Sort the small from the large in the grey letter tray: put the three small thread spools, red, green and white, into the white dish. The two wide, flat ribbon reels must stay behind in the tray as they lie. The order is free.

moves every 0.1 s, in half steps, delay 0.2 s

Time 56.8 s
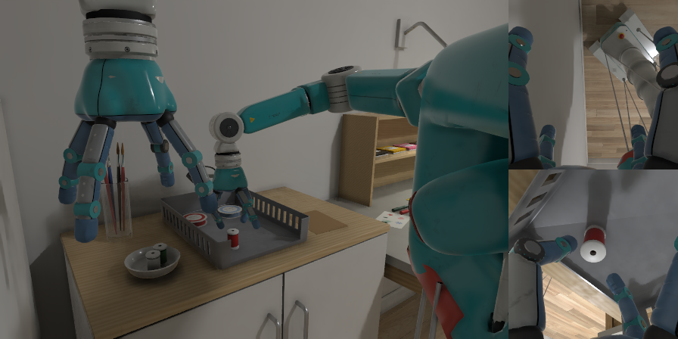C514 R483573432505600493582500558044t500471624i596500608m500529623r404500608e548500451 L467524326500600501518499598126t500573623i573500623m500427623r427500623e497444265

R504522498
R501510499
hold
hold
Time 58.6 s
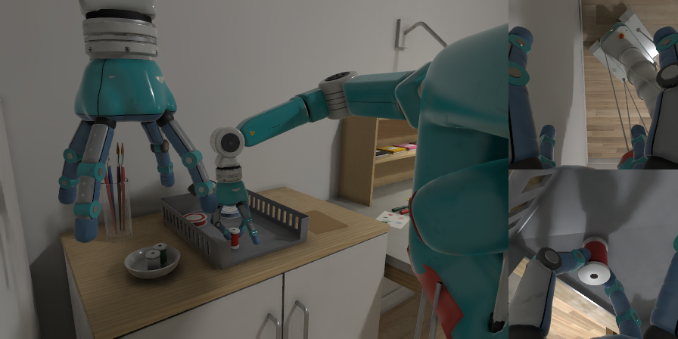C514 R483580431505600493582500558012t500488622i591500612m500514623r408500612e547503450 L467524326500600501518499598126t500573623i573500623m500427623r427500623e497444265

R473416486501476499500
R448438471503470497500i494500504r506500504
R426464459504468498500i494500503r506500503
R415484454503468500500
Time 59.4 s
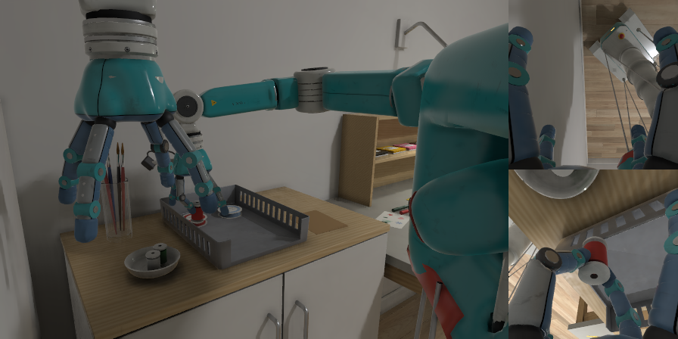C514 R462560421509600497557497582012t500488622i580500620m500514623r420500620e528500440 L467524326500600501518499598126t500573623i573500623m500427623r427500623e497444265

R420510457503468500500
R441522467503474500500
R465532479503478500500
R486522492
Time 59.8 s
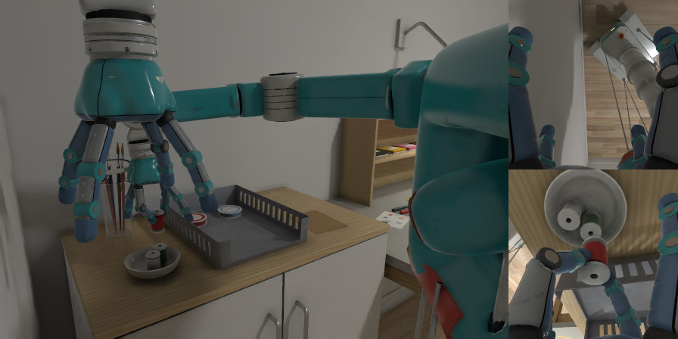C514 R444561411510599501535495593012t500488622i576500622m500514623r424500622e510504423 L467524326500600501518499598126t500573623i573500623m500427623r427500623e497444265

hold
hold
hold
R503522497
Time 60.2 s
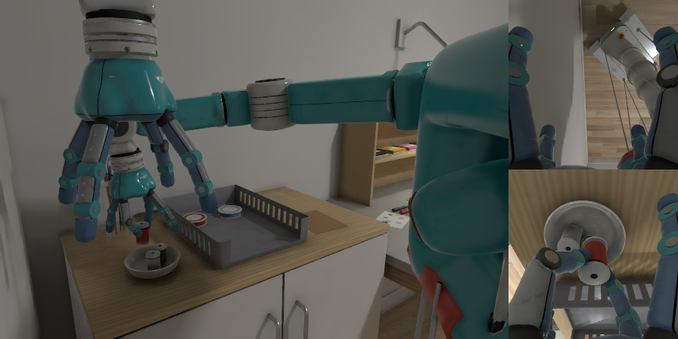C514 R439566408510599503526494596012t500488622i576500622m500514623r424500622e505506416 L467524326500600501518499598126t500573623i573500623m500427623r427500623e497444265

R503544494
R501548496
R501540499
R501530499
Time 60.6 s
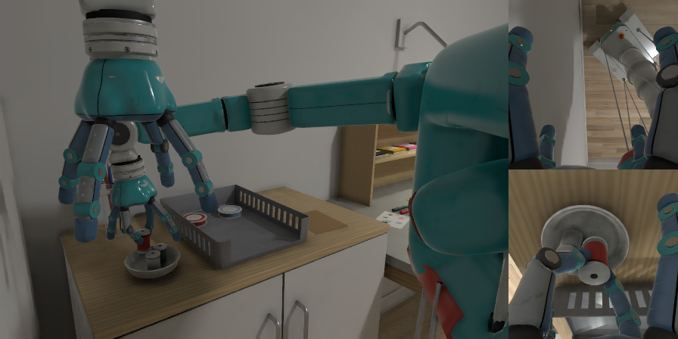C514 R439571407510599503526494596012t500488622i576500622m500514623r424500622e505509415 L467524326500600501518499598126t500573623i573500623m500427623r427500623e497444265

R501520499
R501510499
hold
hold
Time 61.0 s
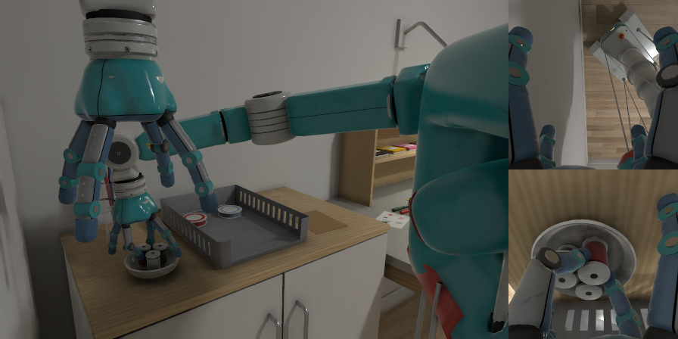C514 R439579407510599503526494596012t500488622i576500622m500514623r424500622e504513414 L467524326500600501518499598126t500573623i573500623m500427623r427500623e497444265

Rt500506497m500490495
Rt500502499m500497499
Rt500499500m500501500
Rt500498500m500502500
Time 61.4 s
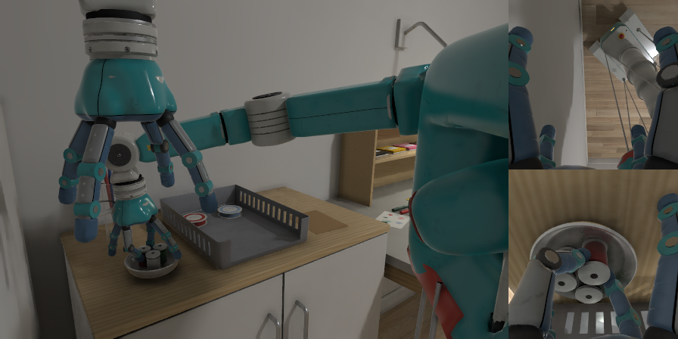C514 R439579407510599503526494596012t500488623i576500622m500514623r424500622e505513413 L467524326500600501518499598126t500573623i573500623m500427623r427500623e497444265

Rt500497500m500503500
Rt500496500m500504500
Rt500490500i510500494m500510500r490500494
Rt500490500i514500491m500508500r486500491
Ri515500490r485500491
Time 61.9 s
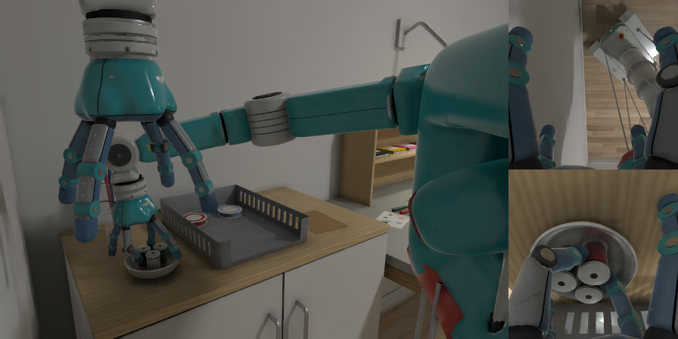C514 R439579407510599503526494596020t500484623i576500622m500517623r424500622e505513414 L467524326500600501518499598126t500573623i573500623m500427623r427500623e497444265

Ri513500491r488500491
Ri509500494r492500494
Ri506500496m500501500r496500496
Rr498500498
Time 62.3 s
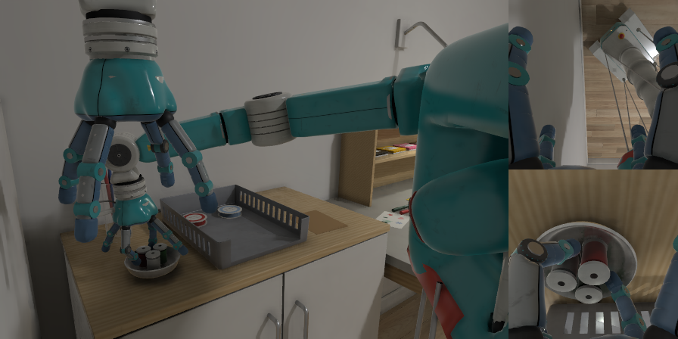C514 R439579407510599503526494596036t500475623i592500612m500524623r407500612e505513414 L467524326500600501518499598126t500573623i573500623m500427623r427500623e497444265

Ri501500499
Rr498500498
R501492499t500497500m500503500r498500498
R501472499r498500498
R500448500i502500498
R500428500
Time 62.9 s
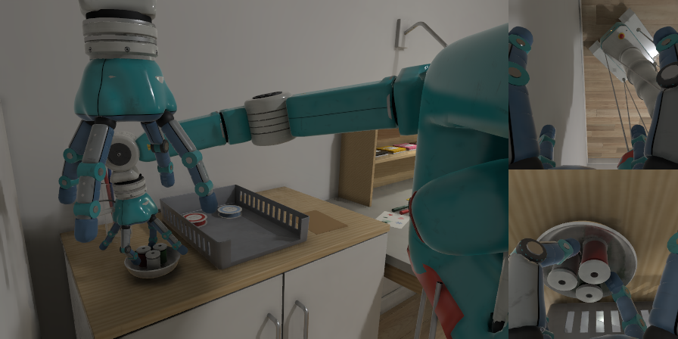C514 R439578407510599503526494596039t500474623i595500610m500526623r409500613e505513414 L467524326500600501518499598126t500573623i573500623m500427623r427500623e497444265

R500414500r496500497
R499408499
R496412499
R497426497r497500497
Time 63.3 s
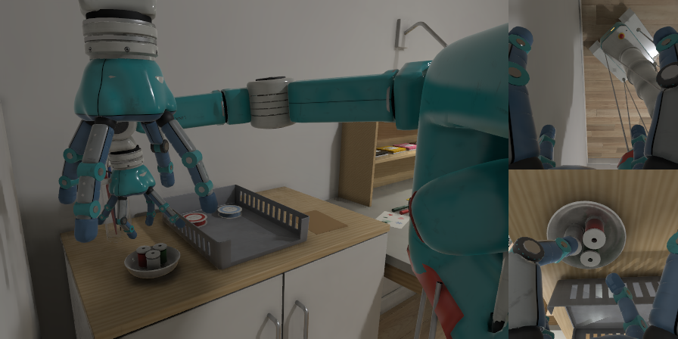C514 R439562407510599503526494596043t500472623i595500610m500528623r409500613e505506416 L467524326500600501518499598126t500573623i573500623m500427623r427500623e497444265

R499446499r497500497
R500470500r497500497
Rr498500498
hold
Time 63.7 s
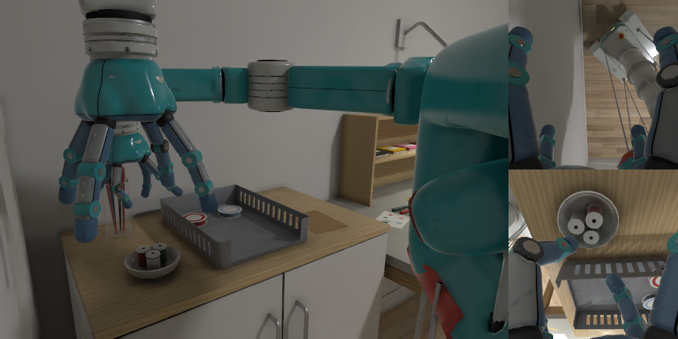C514 R438548407510599503526494596043t500472623i595500610m500528623r407500612e505498415 L467524326500600501518499598126t500573623i573500623m500427623r427500623e497444265

hold
Rr498500498
Rr498500498
R501496499r498500498
hold
hold
Rr496500497
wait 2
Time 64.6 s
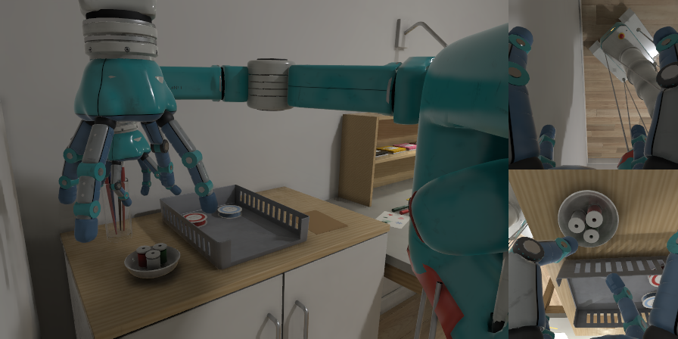C514 R438548407510599503526494596043t500472623i595500610m500528623r410500614e504497415 L467524326500600501518499598126t500573623i573500623m500427623r427500623e497444265

Rr497500497
Rr497500497
Rr497500497
Rr498500498
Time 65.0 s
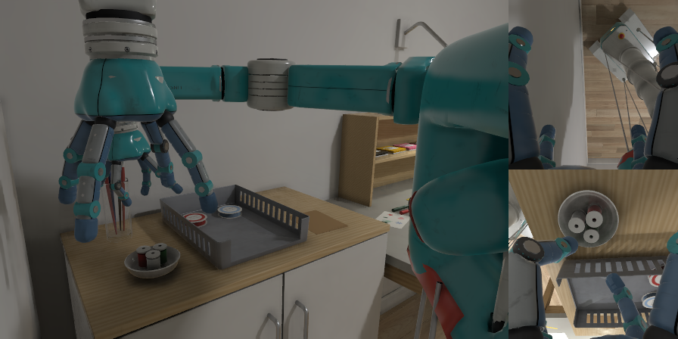C514 R438548407510599503526494596043t500472623i595500610m500528623r407500611e504497415 L467524326500600501518499598126t500573623i573500623m500427623r427500623e497444265

hold
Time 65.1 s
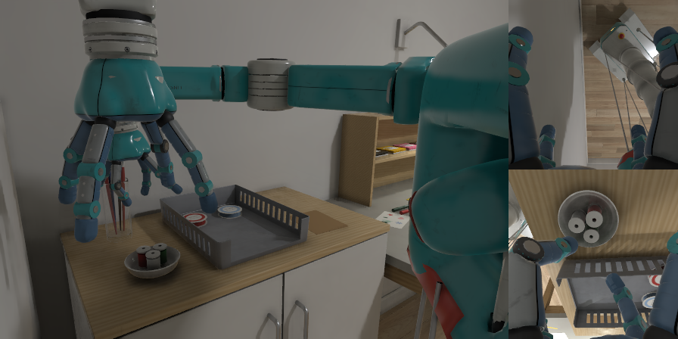C514 R438548407510599503526494596043t500472623i595500610m500528623r407500612e504497415 L467524326500600501518499598126t500573623i573500623m500427623r427500623e497444265

hold
Rr498500498
Rr498500498
Rr498500498
done
